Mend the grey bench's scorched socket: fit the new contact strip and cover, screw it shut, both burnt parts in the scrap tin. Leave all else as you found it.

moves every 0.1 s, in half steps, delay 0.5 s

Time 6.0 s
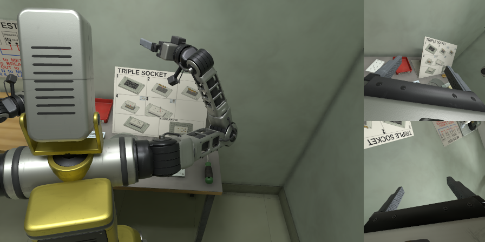C542 R488610465439518578422468446110e550667420 L403659451558523578582479446110e320662360

R501500498 L501500498 B500500437
B500500431
B500500426
B500500423
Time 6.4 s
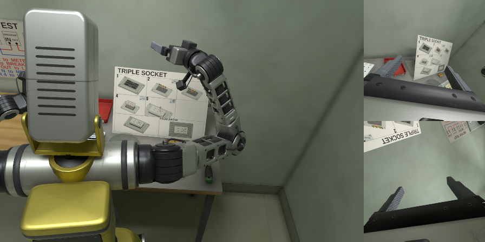C542 R499610460447518583417468454110e556667410 L413659455565523573576479439110e322662372

R502500501 B500500420
B500500418
R501498498 B500500417
L500500500 B500500417
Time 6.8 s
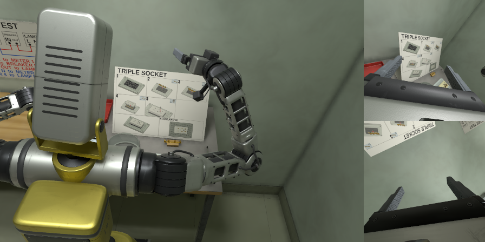C542 R519610449463518591410468470110e566667389 L434659459577523560564479426110e328662395

B500500418
B500500421
L500500500 B500500424
R499500502 B500500428
